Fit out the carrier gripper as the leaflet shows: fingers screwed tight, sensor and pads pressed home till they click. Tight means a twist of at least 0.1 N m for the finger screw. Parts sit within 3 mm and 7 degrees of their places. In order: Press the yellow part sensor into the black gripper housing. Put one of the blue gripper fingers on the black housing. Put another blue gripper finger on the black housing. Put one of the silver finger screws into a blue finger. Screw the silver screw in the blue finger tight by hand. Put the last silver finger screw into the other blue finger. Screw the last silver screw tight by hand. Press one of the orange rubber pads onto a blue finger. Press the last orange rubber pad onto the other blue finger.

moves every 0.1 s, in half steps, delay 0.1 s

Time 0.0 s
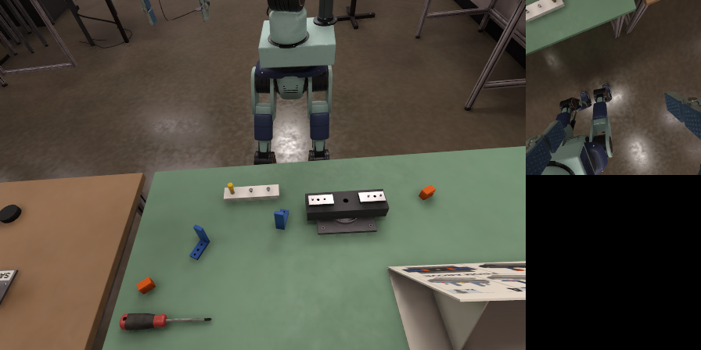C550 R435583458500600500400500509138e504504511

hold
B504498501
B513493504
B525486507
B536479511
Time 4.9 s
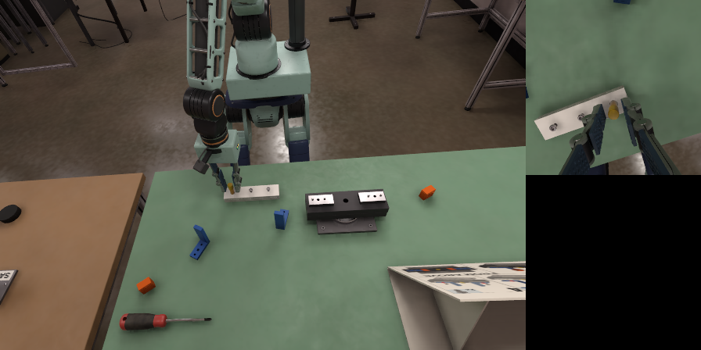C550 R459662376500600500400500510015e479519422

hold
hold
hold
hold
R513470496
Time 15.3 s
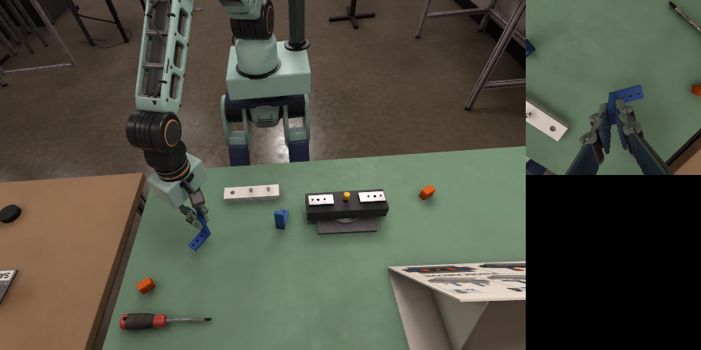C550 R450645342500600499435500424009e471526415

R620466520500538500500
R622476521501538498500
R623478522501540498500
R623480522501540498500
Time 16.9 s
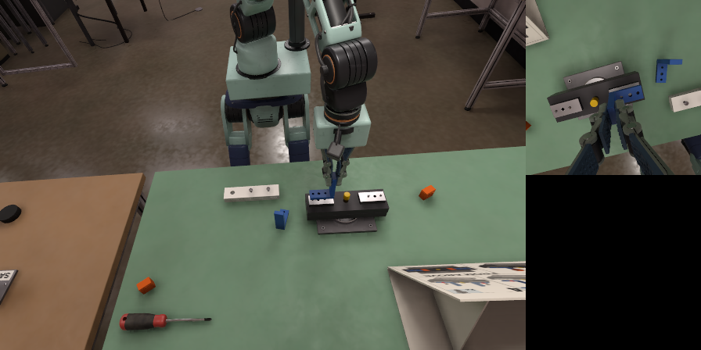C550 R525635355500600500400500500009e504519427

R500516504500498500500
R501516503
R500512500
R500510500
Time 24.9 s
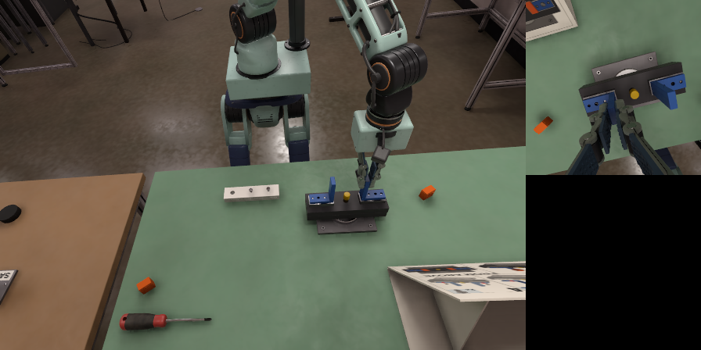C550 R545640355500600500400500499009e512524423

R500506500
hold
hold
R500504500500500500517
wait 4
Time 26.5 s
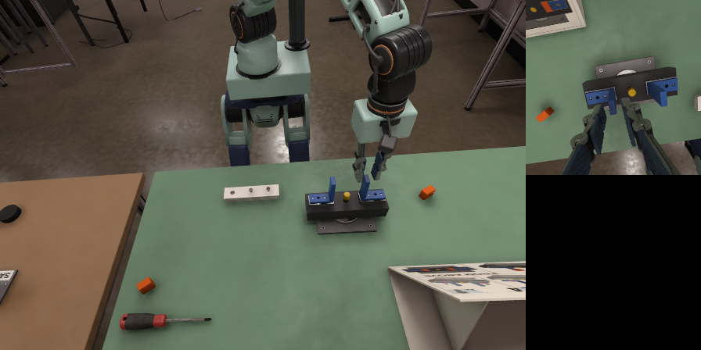C550 R543630356500600500401500486026e509520426

R400504525502430501500
R392546528502428501500
R393560529502428501500
R394560527502430501500
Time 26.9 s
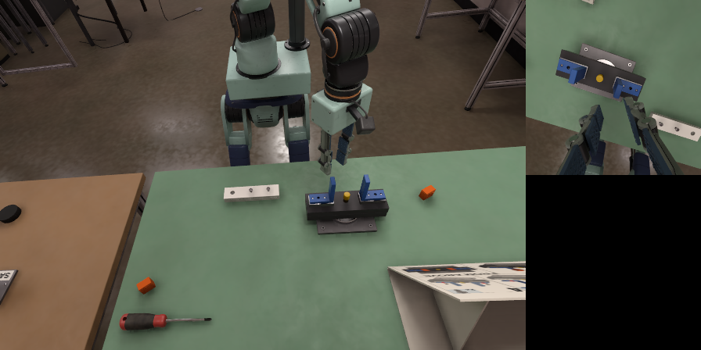C550 R523629361500600500422500438035e496514432

R393562529499428502500
R394560527499430502500
R396558528499430502500
R394560527502428501500
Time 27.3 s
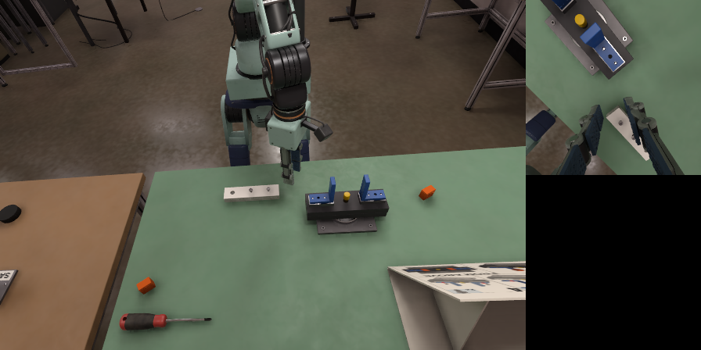C550 R500642367500600500464500407035e486513432

R393562529502428501500
R406554526499430502500
R427542521499430502500
R453526512499444502500
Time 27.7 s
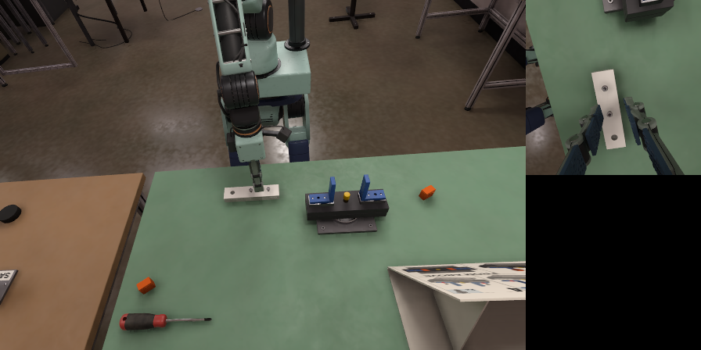C550 R475656374500600500524500403035e471517427

R479512505500474500500
hold
hold
hold
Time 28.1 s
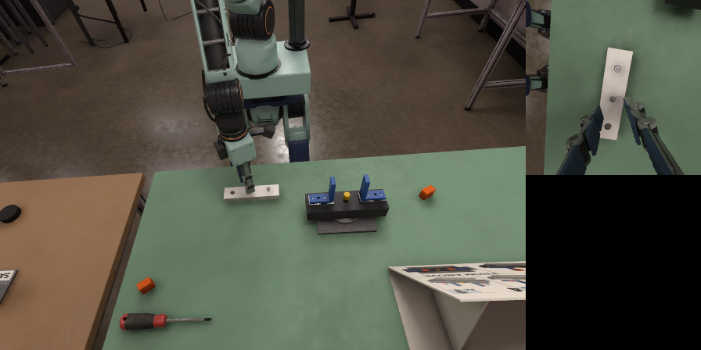C550 R471659376501600500541500409035e469517427

R500524500
R500546500
R500536500
hold
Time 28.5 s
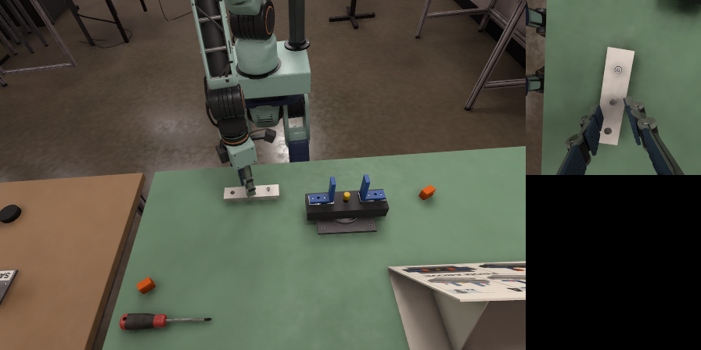C550 R471664376500600500541500409035e468520423

R500500500
R500500500499500502465
hold
hold
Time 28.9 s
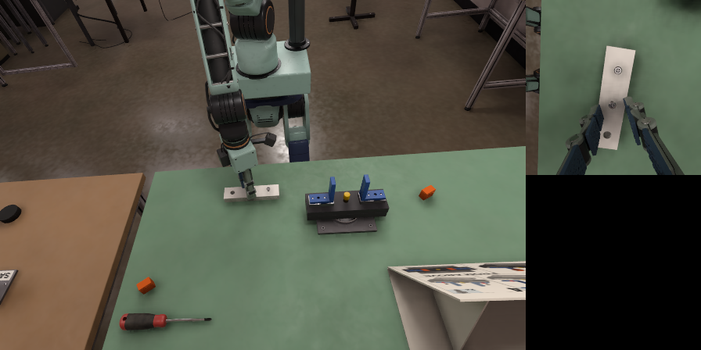C550 R471665375500600500541500409027e469520422

hold
hold
hold
hold
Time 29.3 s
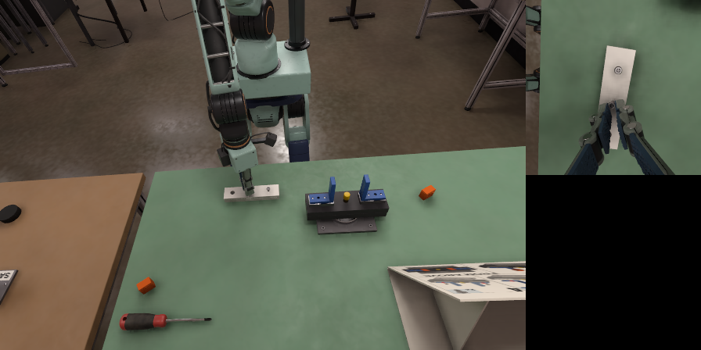C550 R471665376500600500541500409010e469520422

hold
R515468492
R539436481e527472536
R570428468500498500500e542476528
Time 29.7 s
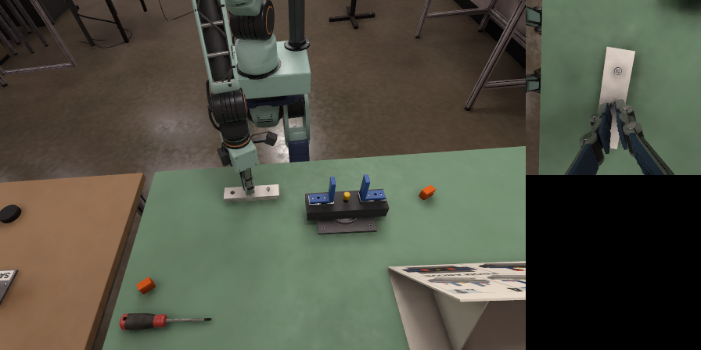C550 R473660374500600499541499409009e471517426

R597438455
R609448448
R611452449
R614454448
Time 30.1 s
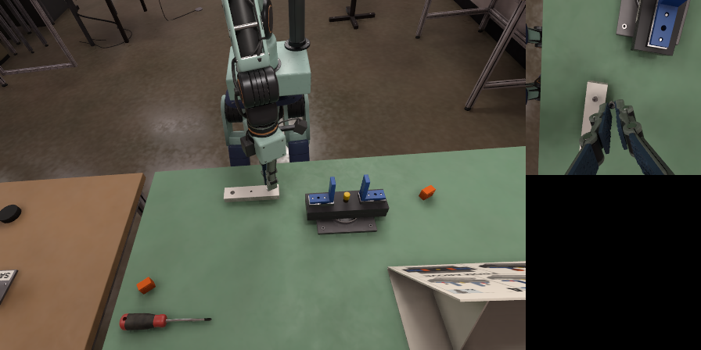C550 R494647365499600500542500409009e481516426

R609462450
R580492462
R548518477
R521518490
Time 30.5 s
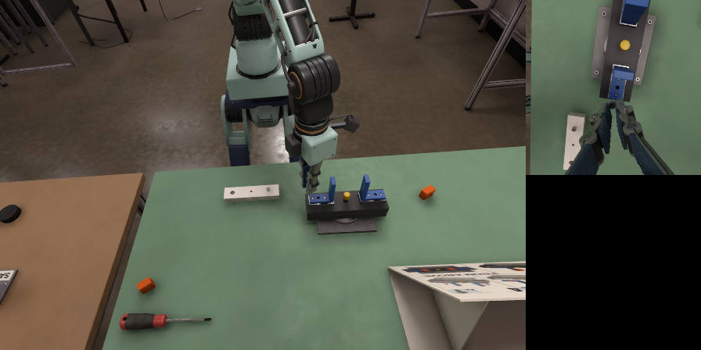C550 R513641356499600500542501409009e487520421

R505506498
hold
hold
R499510502
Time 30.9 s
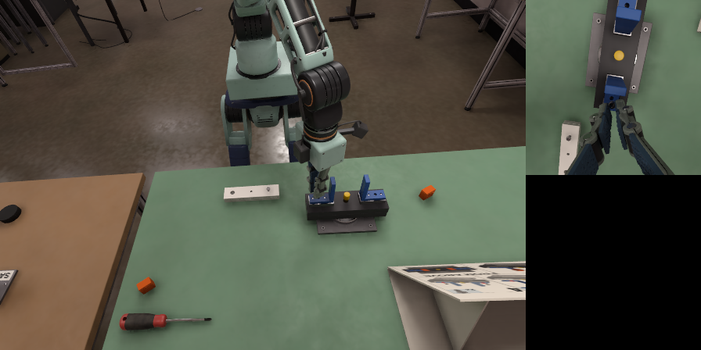C550 R516644354500600500542500409009e488521419

R500518504
R501518503
R502512501
R500510500
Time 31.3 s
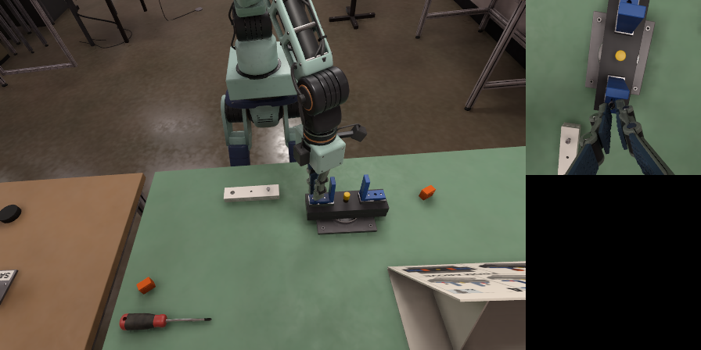C550 R516647355500600500542500409009e489522418

R500510500
R500508500
hold
hold
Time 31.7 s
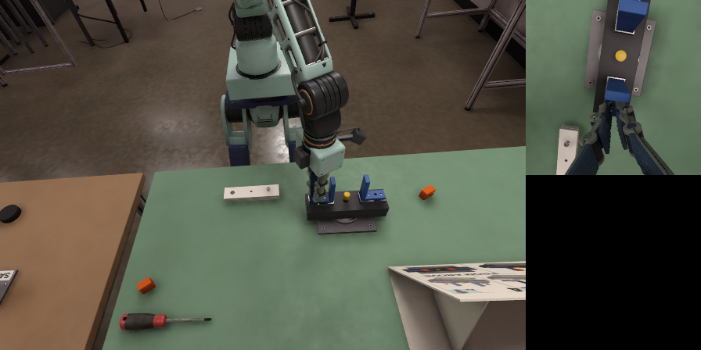C550 R516649355500600500542500409009e489523417

hold
R501506498500474500500
R502512496500448500500
R500510496500442500500
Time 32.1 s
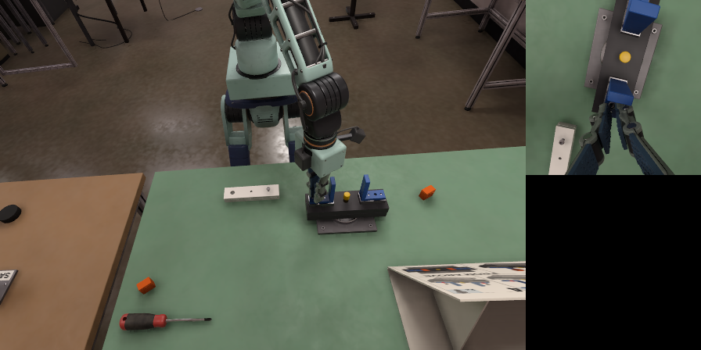C550 R516650354500600500558500419009e487524416

R501506498500456500500
R497508501500516500500
R495508504500580500500
R496508507500610500500
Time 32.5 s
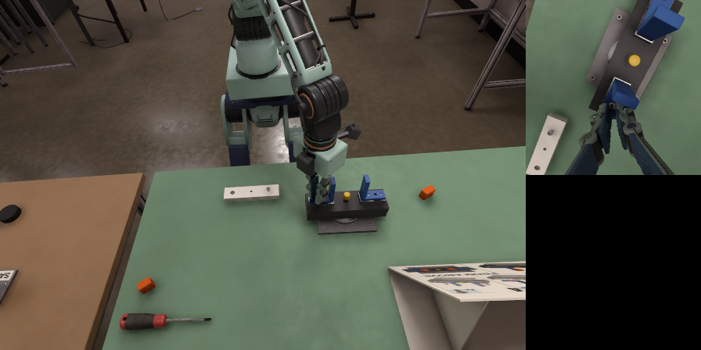C550 R516650354501600500558499419009e486524415

R496508507502616501500
R498508508502616501500
R501508507502616501500
R501508507502618501500
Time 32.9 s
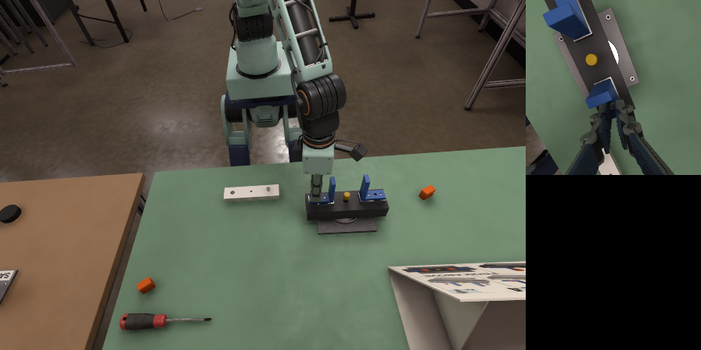C550 R516650356500600499476499403009e493522418

R502508505502600501514
R499506502502522501510
R496506498502434501506
R496506495502394501500
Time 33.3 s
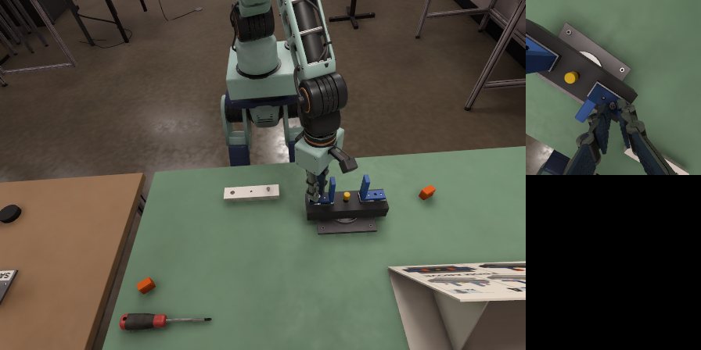C550 R516650356500600500451500413015e496522419

R496500494500386500500e472504488
R499500493500386500500
R502502492500384500500
R502504492500384500500
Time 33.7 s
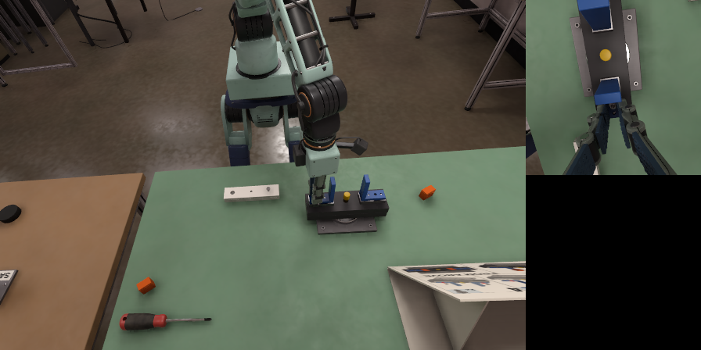C550 R516650355500600500524500403015e491523417

R503506495498400499485
R500506500500484500500
R496508503500568500500
R495506506500610500500
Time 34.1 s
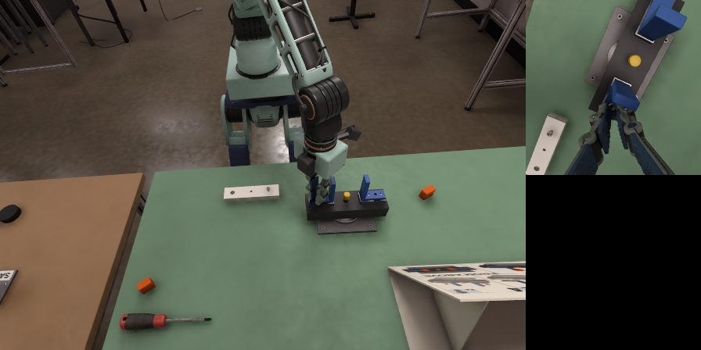C550 R516651355500600500551500414010e488524415

R496506507500618500500
R498506508500620500500
R500506509500618500500
R501506507500620500500
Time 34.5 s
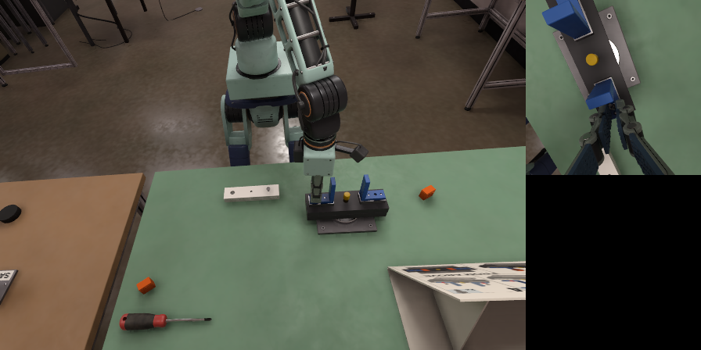C550 R516651356500600500477500403009e493523418

R501506507500604500514
R499502502500524500510
R496500498500436500505
R496500495500394500500
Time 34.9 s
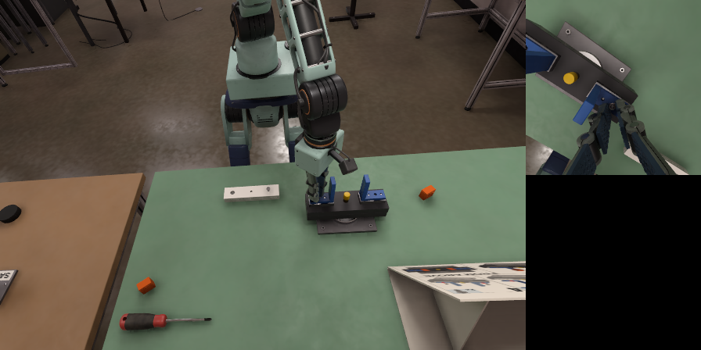C550 R516650356500600500443500418014e498522420

R496500495500386500500
R499500493500386500500e474506489
R502502492500386500500
R504504493500384500500
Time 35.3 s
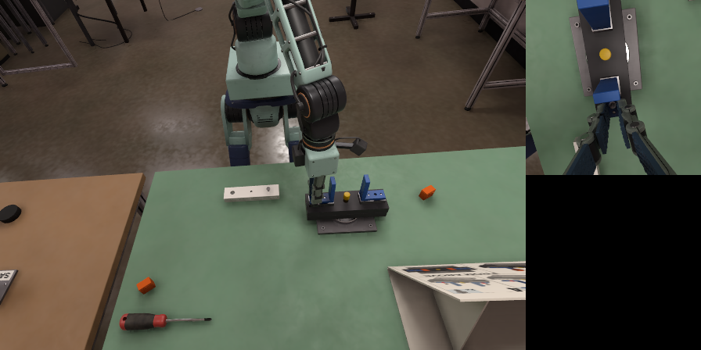C550 R516650355500600500525500403015e491523417

R503506495498402499485
R501506498498482499500
R498506504500568500500
R496506507500608500500
